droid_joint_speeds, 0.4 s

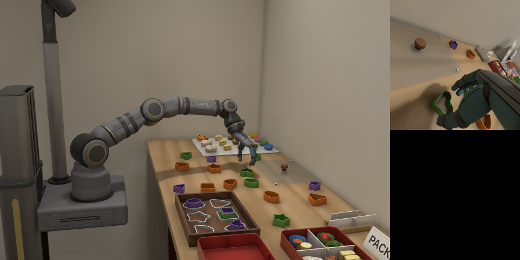R joints -28 60 -30 42 -10 74 81, 643 69 56, 0 0 -100, 43 -90 -1, 50, tips 12 8 105, 18 71 106, 3 70 105. Torso joints 478. Base. Camera 128 -1362 547, 21 95 -24, 98 -21 1

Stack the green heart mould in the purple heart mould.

[-0.04, -0.20, 0.02, 0.39, -0.06, -0.38, -0.22, 0.37, 0.000, 0.000, 0.000, 0.000, 0.000, 0.000, 0.000, 0.000, 0.000, 0.000, 0.000, 0.000, 0.000]
